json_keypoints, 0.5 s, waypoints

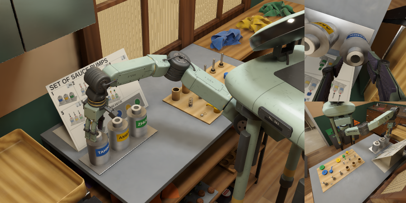R 503 528 155, 14 10 -99, -56 83 0, 56. Base. Camera -486 831 1042, 70 -39 -60, -50 -86 -3
{"arm": {"points": [486.4, 516.7, 273.1, 523.8, 496.9, 154.6, 481.5, 559.5, 154.9]}, "base": [0.0, 0.0, 0.000]}

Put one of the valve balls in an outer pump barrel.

{"arm": {"points": [497.3, 487.9, 300.3, 534.5, 467.5, 181.9, 493.2, 530.8, 182.1]}, "base": [-0.2, -0.1, 0.000]}
